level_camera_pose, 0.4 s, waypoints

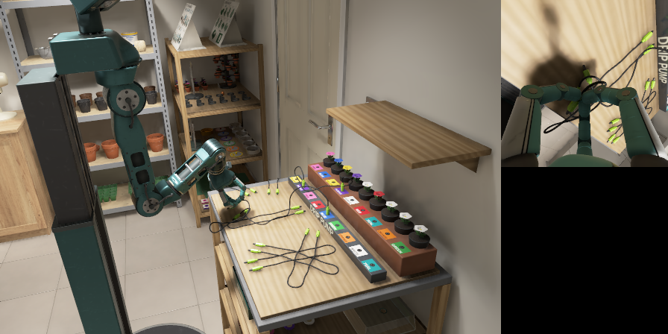R -88 748 1274, 45 89 -6, 59 -34 -73, 3, tips 0 -15 137, 4 2 136, -8 4 136. Base. Camera 808, -2 43 90, 100 5 0
R478687568545589494559466427003t500500500i500500500m500500500 B500500500

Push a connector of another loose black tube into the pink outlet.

R496677576565573522559469425000t500507495i491495493m510494493
